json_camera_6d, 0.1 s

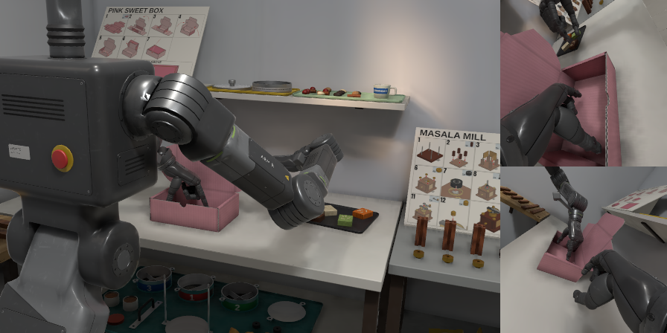R 33 66 1401, -41 83 38, -75 -54 38, 22, tips 15 21 124, 15 73 125, 7 44 74, -10 40 66, -21 39 60. L -185 119 1466, -3 96 26, -99 1 -16, 72, tips 15 12 123, 15 -106 124, 6 -44 74, -10 -40 66, -22 -39 59. Base. Camera 536, 2 -97 -26
{"right": {"position": [0.033, 0.066, 1.401], "rotation": [-0.519, 0.127, -0.845, -0.752, -0.538, 0.381], "gripper": 0.022, "thumb": [0.015, 0.021, 0.124], "index": [0.015, 0.073, 0.125], "middle": [0.007, 0.044, 0.074], "ring": [-0.010, 0.040, 0.066], "little": [-0.021, 0.039, 0.060]}, "left": {"position": [-0.185, 0.119, 1.466], "rotation": [0.157, 0.263, -0.952, -0.987, 0.015, -0.159], "gripper": 0.072, "thumb": [0.015, 0.012, 0.123], "index": [0.015, -0.106, 0.124], "middle": [0.006, -0.044, 0.074], "ring": [-0.010, -0.040, 0.066], "little": [-0.022, -0.039, 0.059]}, "base": [0.000, 0.000, 0.000]}

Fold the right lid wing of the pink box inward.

{"right": {"position": [0.049, 0.059, 1.441], "rotation": [-0.581, 0.067, -0.811, -0.669, -0.606, 0.430], "gripper": 0.022, "thumb": [0.015, 0.021, 0.124], "index": [0.016, 0.072, 0.125], "middle": [0.007, 0.044, 0.074], "ring": [-0.010, 0.040, 0.065], "little": [-0.021, 0.039, 0.060]}, "left": {"position": [-0.186, 0.119, 1.467], "rotation": [0.157, 0.262, -0.952, -0.987, 0.015, -0.158], "gripper": 0.072, "thumb": [0.016, 0.012, 0.123], "index": [0.015, -0.106, 0.124], "middle": [0.006, -0.044, 0.074], "ring": [-0.010, -0.040, 0.066], "little": [-0.021, -0.039, 0.059]}, "base": [0.000, 0.000, 0.000]}
